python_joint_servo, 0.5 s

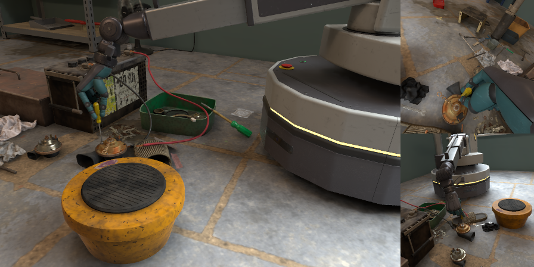R joints 22 77 236 19 -59 -11, 765 -208 149, -21 31 -93, 95 -18 -27, 0, tips 16 42 122, 25 61 123, 5 44 119, -8 29 64, -17 31 56. Torso joints 16. Camera 793 685 517, -31 -84 -45, -94 34 3
arm.servo_j([0.387, 1.352, 0.236, 0.332, -1.035, -0.198])
arm.gripper.move(0.000)
arm.move_thumb(0.016, 0.042, 0.122)
arm.move_index(0.025, 0.061, 0.123)
arm.move_middle(0.005, 0.044, 0.119)
arm.move_ring(-0.008, 0.029, 0.064)
arm.move_little(-0.017, 0.031, 0.056)
torso.move(0.016)

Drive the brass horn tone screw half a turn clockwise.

arm.servo_j([0.391, 1.351, 0.243, 0.353, -1.068, -0.279])
arm.move_thumb(0.021, 0.078, 0.099)
arm.move_index(0.020, 0.039, 0.115)
arm.move_middle(0.005, 0.036, 0.114)
arm.move_ring(-0.008, 0.029, 0.063)
arm.move_little(-0.016, 0.031, 0.058)
